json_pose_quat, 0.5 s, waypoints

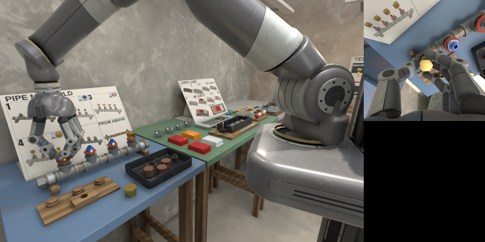R 687 222 960, 0 0 -100, -80 -60 0, 27, tips 0 -23 175, 30 8 173, 0 28 179, -30 8 173. Base. Camera 119 510 1199, 45 -85 -27, -88 -47 -1
{"arm": {"position": [0.687, 0.222, 0.960], "rotation": [0.000, 0.895, -0.447, 0.002], "gripper": 0.027, "thumb": [0.000, -0.023, 0.175], "index": [0.030, 0.008, 0.173], "middle": [0.000, 0.028, 0.179], "ring": [-0.030, 0.008, 0.173]}, "base": [0.000, 0.000, 0.000]}

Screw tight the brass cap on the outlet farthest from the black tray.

{"arm": {"position": [0.685, 0.219, 0.960], "rotation": [-0.001, 0.850, -0.527, 0.001], "gripper": 0.013, "thumb": [0.000, -0.009, 0.170], "middle": [0.000, 0.013, 0.175]}}
